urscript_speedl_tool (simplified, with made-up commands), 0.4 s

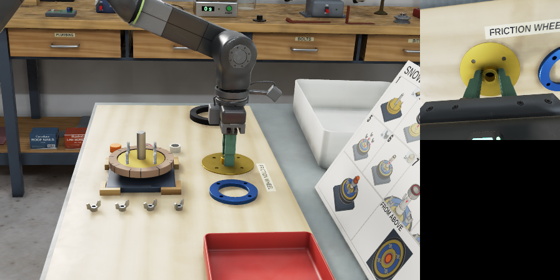R 55 471 1090, -1 100 0, 8 0 -100, 29. Base. Camera 500, 1 37 93, 100 -4 0

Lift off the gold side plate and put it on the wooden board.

speedl(in_tool([-0.001, 0.002, 0.005, 0.00, 0.02, 0.00]), a=5)
rq_move(150)
set_base([0.000, 0.000, 0.000])
